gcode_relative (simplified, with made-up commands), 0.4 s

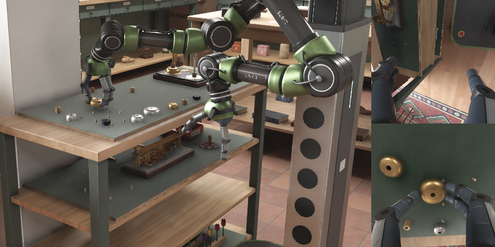R 602 222 46, -1 0 -100, -100 -4 1, 44, tips 0 -32 145, 12 30 147, -12 28 147. L 176 217 -9, 39 -2 -92, -92 5 -39, 126, tips 0 75 145, 12 -74 147, -12 -74 147. Base. Camera -638 1573 565, 52 -80 -31, -83 -55 3

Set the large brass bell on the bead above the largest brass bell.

T1 G91 G1 X10.2 Y-92.5 Z46.2 A-0.2 B-0.5 C-5.6 S29.4
